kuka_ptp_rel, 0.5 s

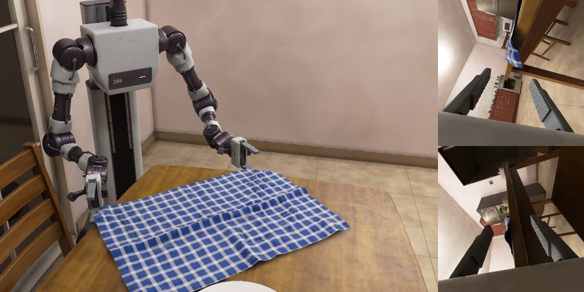R joints -6 16 -21 99 45 -6 -80, 551 -327 -13, 93 -37 3, 3 -1 -100, 76. L joints -6 29 -22 98 26 0 -65, 571 294 -16, 100 0 4, 4 0 -100, 78. Torso joints 604. Camera 1791 -636 813, -76 48 -44, 53 85 0

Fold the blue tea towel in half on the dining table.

R: PTP_REL {A1 5.19, A2 1.17, A3 1.48, A4 -2.55, A5 -3.39, A6 -4.52, A7 1.57}
R: GRIP(46.7)
L: PTP_REL {A1 8.65, A2 -4.85, A3 -1.42, A4 -10.40, A5 -1.07, A6 4.45, A7 -0.34}
